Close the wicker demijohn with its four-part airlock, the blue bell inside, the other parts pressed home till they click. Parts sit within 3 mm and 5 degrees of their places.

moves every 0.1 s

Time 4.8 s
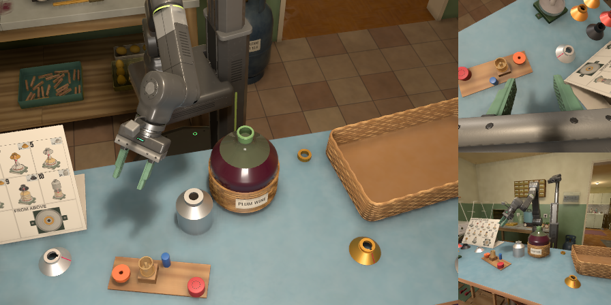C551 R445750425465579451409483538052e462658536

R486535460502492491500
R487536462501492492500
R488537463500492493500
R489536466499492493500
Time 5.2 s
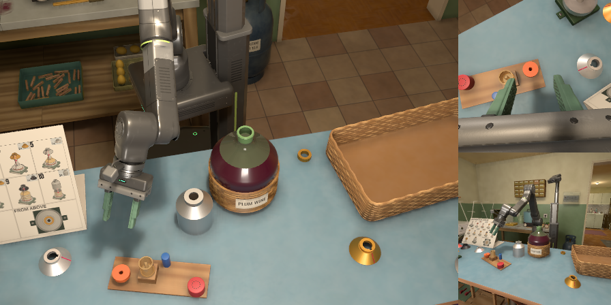C551 R439766408480583449404493527052e459667518

R490532472498493494500
R492527479497494496500
R495519486498496498500
R498513492499498499500
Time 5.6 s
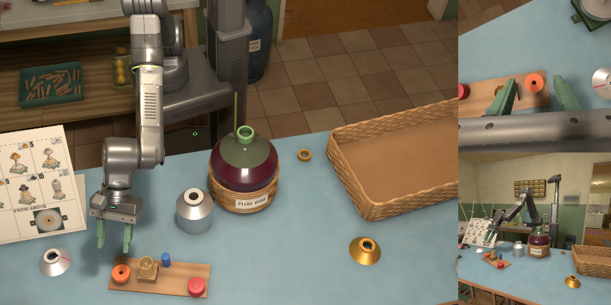C551 R436777399489583445402499519052e456675507

R499505496499499499500
R499501500
hold
hold
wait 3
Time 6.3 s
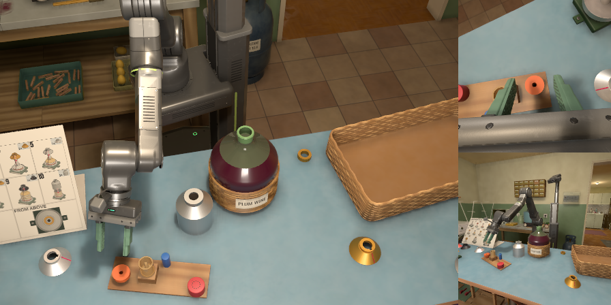C551 R436778399490583445402500519052e455676505

R501499502
hold
hold
hold
R500506500
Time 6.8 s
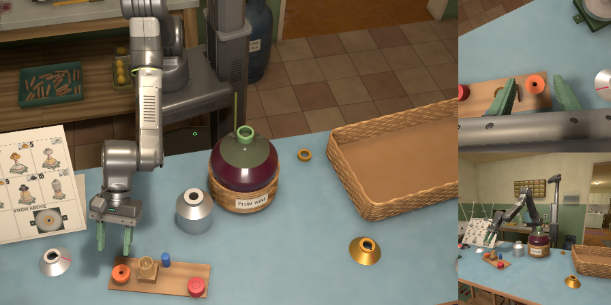C551 R436778399489583445402500519052e455676506

R501515499
R501525498
R502530497
R501530497
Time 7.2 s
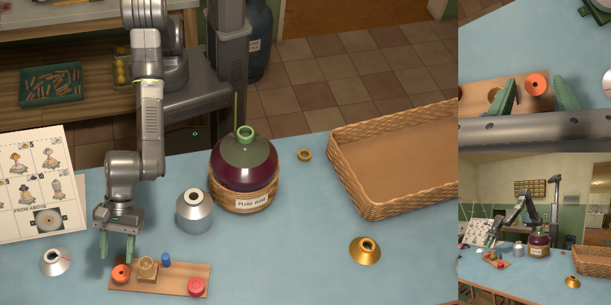C551 R437788398489583445402500519052e456680500

R501528497
R500525497
R499523498
R499518498
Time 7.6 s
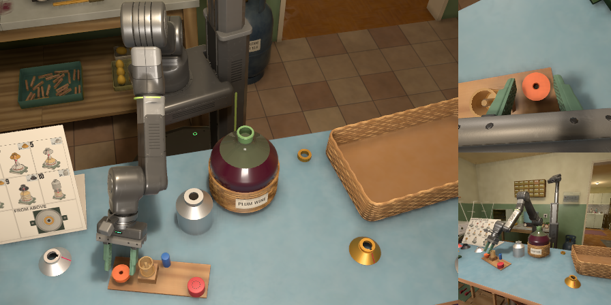C551 R437798396489583445402500519052e456687494

R500512499
R500505500
hold
hold
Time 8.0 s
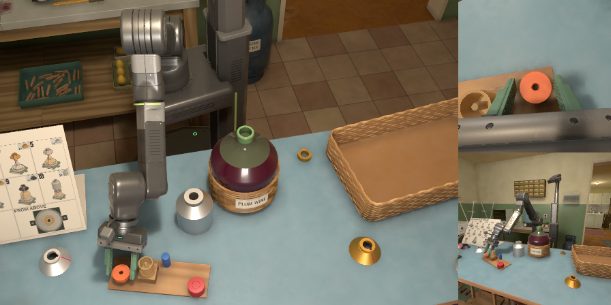C551 R437803396490583445402500519052e455689492

hold
R500499501500500500460
R500499501500500500460
R500499501500500500460
R500499501500500500460
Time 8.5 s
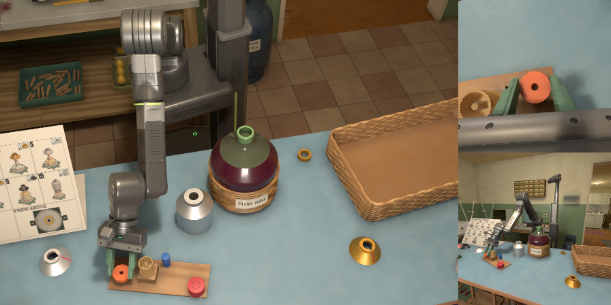C551 R437803396490583445402500519042e455689492

R500499501500500500490
R500499501500500500490
R500499501500500500490
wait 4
R500490501
R500480501
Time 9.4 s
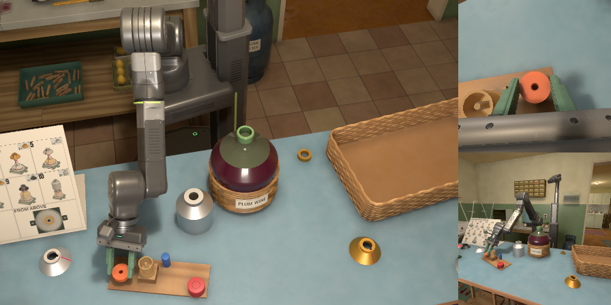C551 R436800396490583445402500519042e456688493

R501467503
R502458506
R504452511500501500500
R506450516
